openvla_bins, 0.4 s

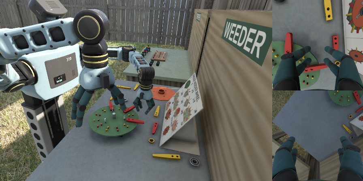R -101 56 451, -3 89 46, 81 -25 54, 112, tips 19 -66 131, 19 66 131, -19 66 131, -19 -66 131. L 43 107 917, -5 88 47, 87 27 -41, 34, tips 19 25 131, 19 -25 131, -19 -25 131, -19 25 131. Base. Camera 619, 3 -89 -46

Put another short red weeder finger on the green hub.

128 128 128 128 128 128 255 128 128 128 128 128 128 128 128 128 128 128 128 168 169 125 129 101 114 78 128 128 128 128 128 128 128 128 128 128 128 128 128 128 128
